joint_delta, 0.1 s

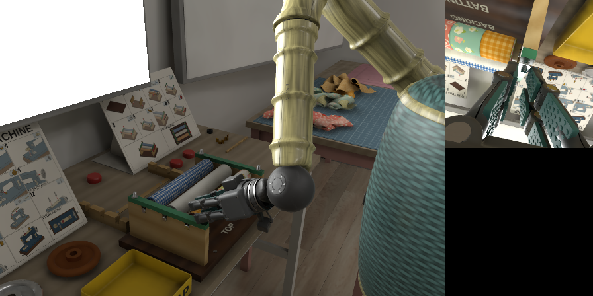R joints 136 -17 68 127 -112 -82 -34, 478 253 906, 85 2 -53, -3 100 0, 14. Torso joints 501. Base. Camera 19 851 1394, 52 -75 -41, -81 -58 4

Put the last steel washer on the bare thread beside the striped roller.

R499498497500499501503498
